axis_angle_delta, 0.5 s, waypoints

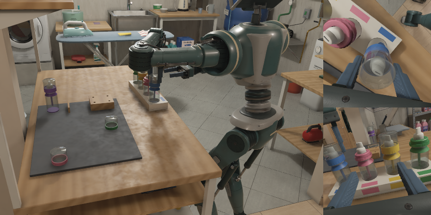R 421 104 125, 38 92 -8, 92 -39 -1, 70. L 353 272 151, 1 0 -100, -100 -2 -1, 53. Base. Camera -602 1170 639, 64 -63 -44, -69 -72 3

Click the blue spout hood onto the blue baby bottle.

right position: 0.0 0.0 0.0
left position: 0.0 0.0 -0.8; gripper: 6.8
base: 0.0 0.0 0.0
